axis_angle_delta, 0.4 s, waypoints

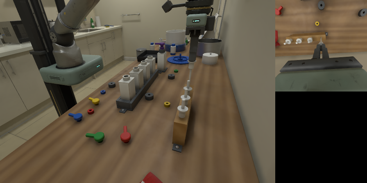R 713 -124 193, 0 0 -100, 0 100 0, 6. Base. Camera 727 -604 330, -36 80 -49, 93 37 -7

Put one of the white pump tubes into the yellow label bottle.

position: -3.9 2.5 5.6; rotation: 0.00 -0.01 1.00 11.0; gripper: 0.0
base: 0.0 0.0 0.0
